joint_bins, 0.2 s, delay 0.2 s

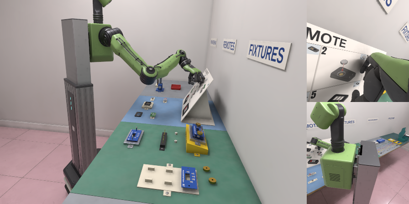R joints 16 51 103 -111 79, 446 -553 185, 4 -23 -97, 0 -97 23, 30, tips 15 16 107, 16 78 108, 6 44 74, -10 40 66. Torso joints 710. Base. Camera -540 -1367 475, 59 74 -31, 79 -61 4

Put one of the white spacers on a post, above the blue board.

128 128 128 128 128 80 128 128 128 128 128 128 128 128 128 128 128 128 128 127 128 105
